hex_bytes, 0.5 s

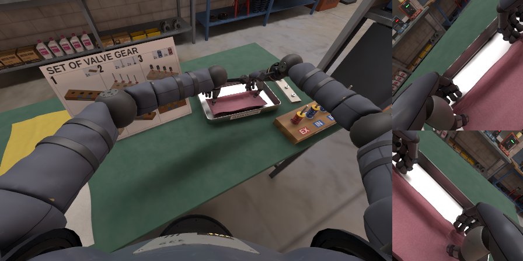R 266 514 585, 0 100 0, -44 0 90, 34, tips 15 22 125, 21 71 125, 4 71 125, -12 70 121, -28 71 109. L 77 515 539, 0 100 0, 3 0 -100, 34, tips 15 -22 125, 21 -72 125, 4 -71 126, -12 -70 122, -28 -73 110. Base. Head 0 55. Camera 540, 0 82 57, 100 0 0

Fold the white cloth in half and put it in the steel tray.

800800800800800800A488008008008008008008008008008008008008008008008108097F4800800800A3A8017F07F9800800800800800800800800800800800800800800800800800
